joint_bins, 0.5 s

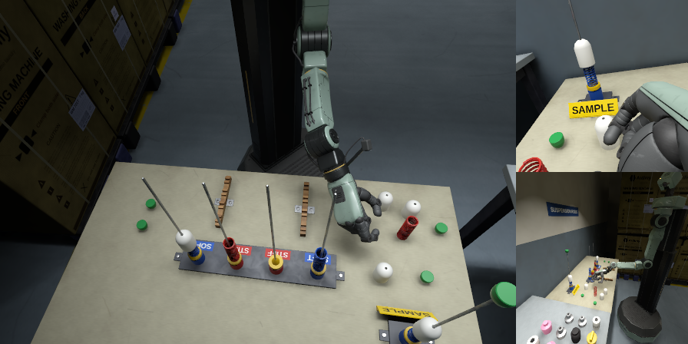R joints 39 -3 90 39 -40 13, 580 -216 89, 60 43 -67, 59 -81 0, 21, tips 22 28 129, 23 84 131, 8 52 89, -13 49 79. Torso joints 698. Base. Camera 712 -630 888, -48 28 -83, 60 79 -8

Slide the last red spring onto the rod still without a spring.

129 155 91 171 90 60 47 128 128 128 128 128 128 128 128 128 128 128 128 128 128 128 128
